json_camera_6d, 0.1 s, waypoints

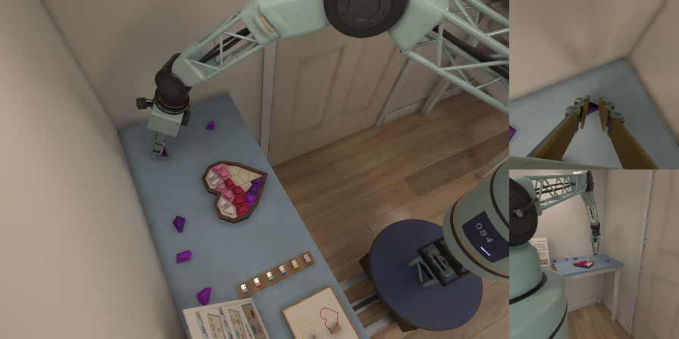R -314 -80 1092, -38 43 82, 11 -86 50, 25. Base. Camera 986, 1 -50 -87
{"arm": {"position": [-0.314, -0.080, 1.092], "rotation": [-0.920, -0.279, -0.277, 0.109, -0.857, 0.504], "gripper": 0.025}, "base": [0.000, 0.000, 0.000]}

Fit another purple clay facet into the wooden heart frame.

{"arm": {"position": [-0.280, -0.073, 1.085], "rotation": [-0.902, -0.395, -0.173, 0.272, -0.832, 0.483], "gripper": 0.021}, "base": [0.000, 0.000, 0.000]}
